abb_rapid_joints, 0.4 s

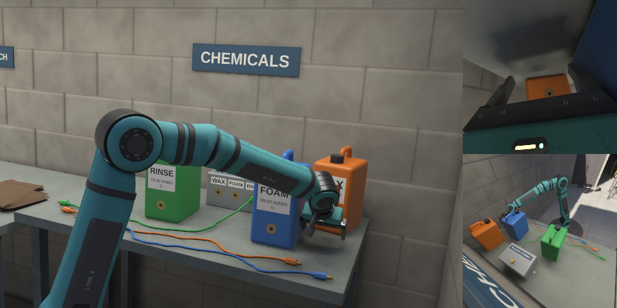R joints 22 11 100 37 42 -61, 839 -214 37, 61 19 -77, -30 95 0, 107. Camera -329 -780 520, 76 62 -20, 64 -77 6
MoveAbsJ [21.8,10.9,99.8,37.2,42.3,-61.4], vmax, fine, tool0;
g_MoveTo 106.9;

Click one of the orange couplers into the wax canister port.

MoveAbsJ [19.1,8.6,102.5,35.7,40.3,-58.4], vmax, fine, tool0;
g_MoveTo 109.7;
